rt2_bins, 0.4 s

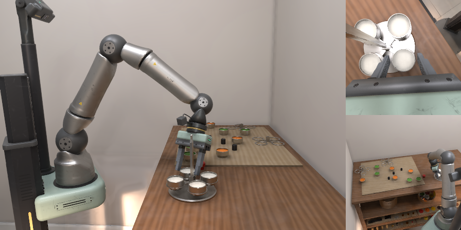R 352 -338 52, -38 -20 -91, -47 89 0, 62. Base. Camera -73 -1094 406, 44 88 -19, 89 -45 -3

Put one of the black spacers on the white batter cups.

0 131 130 136 128 128 129 111 128 128 128
